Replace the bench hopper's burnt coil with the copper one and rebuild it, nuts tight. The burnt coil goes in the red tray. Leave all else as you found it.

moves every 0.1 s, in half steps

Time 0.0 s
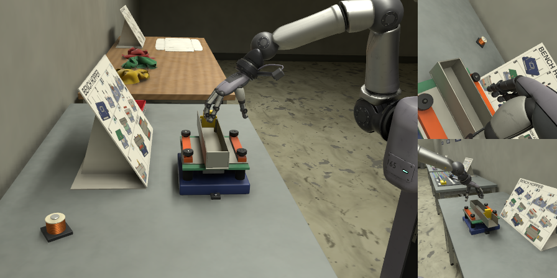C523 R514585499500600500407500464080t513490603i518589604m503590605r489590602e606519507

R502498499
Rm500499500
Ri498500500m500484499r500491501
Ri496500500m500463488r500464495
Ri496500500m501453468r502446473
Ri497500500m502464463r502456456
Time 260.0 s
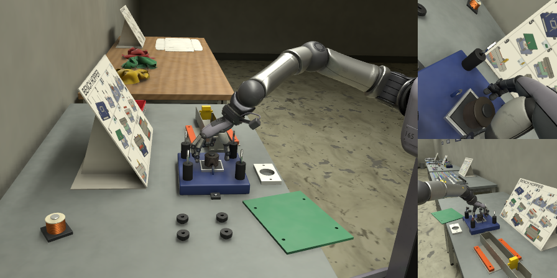C523 R505615501500600500400500491068t512499605i520579606m505580605r492534556e580555557

R502498499
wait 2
Rt500504500i500497500m500496500
Rt500505500i500496500m500495500
Rm500495500
Rt500504500i500496500m500495500
Rt500505500i500496500m500495500
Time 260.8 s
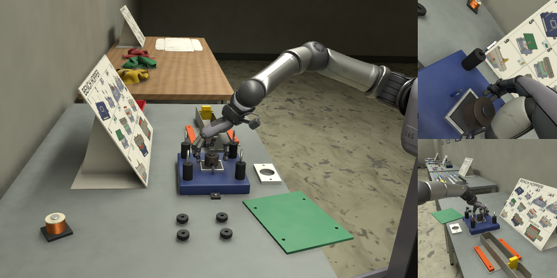C523 R505615501500600500400500491058t513504605i520575606m505574605r492534556e580555557

Rm500495500
Rt500504500i500496500m500495500
Rt500504500i500496500m500495500
Rt500504500i500496500m500495500
Rt500504500i500496500m500495500
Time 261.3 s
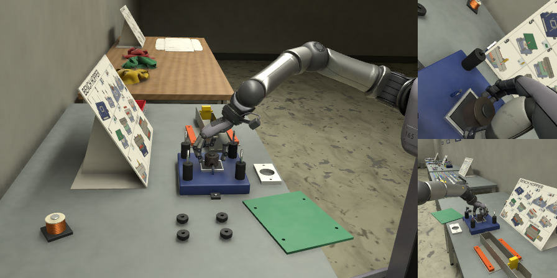C523 R505615501500600500400500491045t513510605i520569606m505567605r492534556e580555557

Rt500504500i500495500m500495500
Rt500504500i500495500m500495500
Rt500504500i500495500m500495500
Rt500504500i500494500m500501500
Rt500504500i500494500m500501500
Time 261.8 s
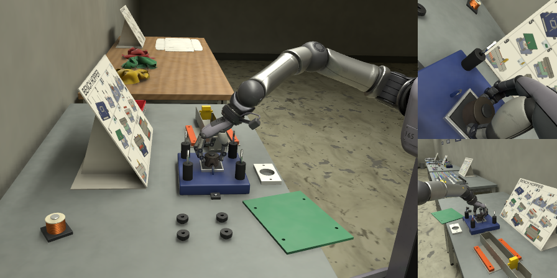C523 R505615501500600500400500491035t513514605i520563606m505562606r492534556e580555557

Rt500501500i500498500m500498500
Rt501514497i499492498m500491498r500500499
Rt502525493i498487496m500486496r500500497
R504494499t502526492i498486496
R504478499t503527491i498485496m500486495
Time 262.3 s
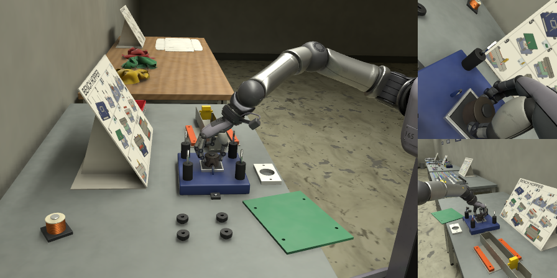C523 R505615501500600500400500491031t512517604i520560605m505561605r492534553e580555557

R502458499r500500498
R501432497t503528491i498484496m499485495r500500498
R504418499t504532489i497482495m499483494r500500498
R506410498t504535486i497480494m499482493r500500498
R513410500r500500498
